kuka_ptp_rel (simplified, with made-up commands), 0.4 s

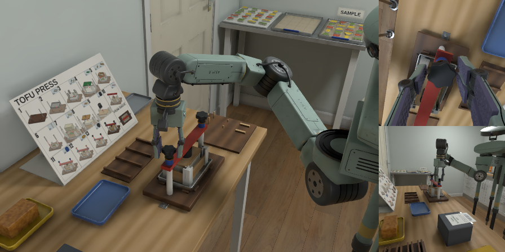R joints 49 108 -68 106 -67 105 -45, 657 55 179, 0 0 -100, 95 31 0, 47. Torso joints 600. Base. Camera 235 795 802, 37 -76 -54, -89 -45 1

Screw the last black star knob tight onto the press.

PTP_REL {A1 -0.04, A2 -0.34, A3 0.27, A4 0.04, A5 -0.18, A6 0.22, A7 -46.73}
